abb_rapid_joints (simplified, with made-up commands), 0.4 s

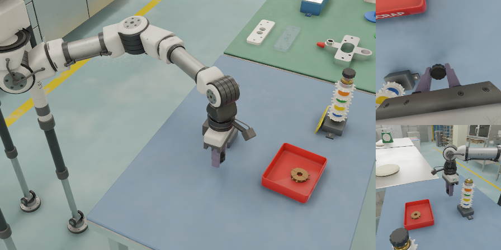R joints -45 102 94 73 77 89 -31, 849 88 51, 0 -1 -100, 6 -100 1, 33. Torso joints 535. Camera 1188 -713 936, -36 66 -66, 88 47 0
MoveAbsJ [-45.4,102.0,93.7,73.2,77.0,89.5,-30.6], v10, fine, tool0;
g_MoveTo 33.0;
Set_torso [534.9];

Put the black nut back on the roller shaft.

MoveAbsJ [-50.2,109.0,89.3,73.7,71.0,95.6,-39.9], v300, fine, tool0;
g_MoveTo 23.0;
